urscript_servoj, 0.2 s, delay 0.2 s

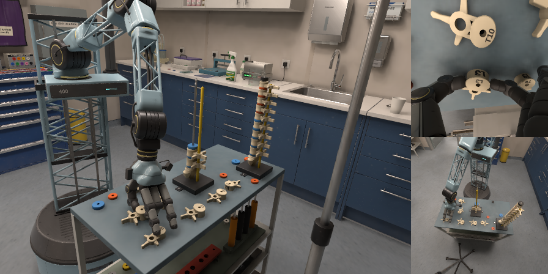R joints -26 61 -25 88 23 31 -20, 826 77 17, 12 -15 -98, 96 25 9, 42, tips 0 -36 161, 30 116 164, 0 29 159, -30 117 163. Torso joints 571. Camera 1521 -140 557, -79 49 -36, 50 86 6
servoj([-0.4498, 1.0565, -0.4367, 1.5368, 0.4084, 0.5371, -0.3509])
rq_move(184)
set_thumb([0.000, -0.036, 0.161])
set_index([0.030, 0.116, 0.164])
set_middle([0.000, 0.029, 0.159])
set_ring([-0.030, 0.117, 0.163])
set_torso([0.571])

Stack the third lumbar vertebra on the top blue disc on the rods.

servoj([-0.4690, 1.0225, -0.4661, 1.5500, 0.4222, 0.5665, -0.3659])
rq_move(209)
set_thumb([0.000, -0.032, 0.158])
set_index([0.030, 0.103, 0.173])
set_middle([0.000, 0.024, 0.158])
set_ring([-0.030, 0.104, 0.172])
